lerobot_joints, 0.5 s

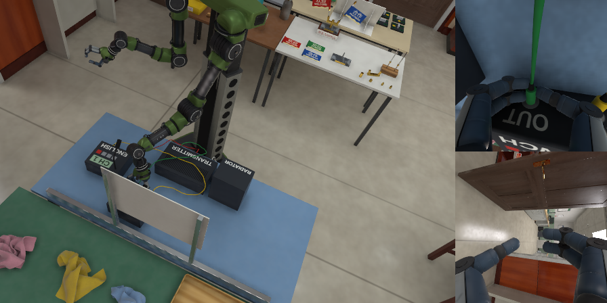R joints 26 -10 125 1 -80 -1, 529 -433 287, 87 -41 -26, 24 -11 96, 32, tips 0 -25 129, 12 24 131, -12 24 131. L joints 6 24 55 -33 -80 -59, 633 322 26, 29 -6 -96, -40 90 -17, 8, tips 0 14 128, 12 -9 131, -12 -13 131. Torso joints 738. Base. Camera 1024 1222 1631, -47 -41 -78, -79 59 16
{"right_j1.pos": 25.8, "right_j2.pos": -10.3, "right_j3.pos": 125.3, "right_j4.pos": 0.5, "right_j5.pos": -80.2, "right_j6.pos": -0.6, "right_grip.pos": 25, "right_thumb_x.pos": 0.0, "right_thumb_y.pos": -25.1, "right_thumb_z.pos": 129.0, "right_index_x.pos": 11.5, "right_index_y.pos": 23.9, "right_index_z.pos": 130.5, "right_middle_x.pos": -11.5, "right_middle_y.pos": 23.9, "right_middle_z.pos": 130.7, "left_j1.pos": 5.6, "left_j2.pos": 24.1, "left_j3.pos": 55.5, "left_j4.pos": -32.9, "left_j5.pos": -80.3, "left_j6.pos": -59.3, "left_grip.pos": 7, "left_thumb_x.pos": 0.0, "left_thumb_y.pos": 14.2, "left_thumb_z.pos": 128.4, "left_index_x.pos": 11.5, "left_index_y.pos": -9.4, "left_index_z.pos": 130.8, "left_middle_x.pos": -11.5, "left_middle_y.pos": -12.9, "left_middle_z.pos": 130.5, "t1.pos": 738.0, "forward.pos": 0.0, "left.pos": 0.0, "turn_left.pos": 0.0}

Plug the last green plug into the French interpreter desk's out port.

{"right_j1.pos": 25.7, "right_j2.pos": -10.2, "right_j3.pos": 125.2, "right_j4.pos": 0.4, "right_j5.pos": -80.1, "right_j6.pos": -0.6, "right_grip.pos": 25, "right_thumb_x.pos": 0.0, "right_thumb_y.pos": -25.4, "right_thumb_z.pos": 128.9, "right_index_x.pos": 11.5, "right_index_y.pos": 23.2, "right_index_z.pos": 130.4, "right_middle_x.pos": -11.5, "right_middle_y.pos": 23.1, "right_middle_z.pos": 130.5, "left_j1.pos": 5.6, "left_j2.pos": 23.9, "left_j3.pos": 55.8, "left_j4.pos": -32.9, "left_j5.pos": -80.5, "left_j6.pos": -59.4, "left_grip.pos": 22, "left_thumb_x.pos": 0.0, "left_thumb_y.pos": 25.1, "left_thumb_z.pos": 128.5, "left_index_x.pos": 11.5, "left_index_y.pos": -24.6, "left_index_z.pos": 130.1, "left_middle_x.pos": -11.5, "left_middle_y.pos": -24.2, "left_middle_z.pos": 129.9, "t1.pos": 738.0, "forward.pos": -0.3, "left.pos": -0.1, "turn_left.pos": 0.0}
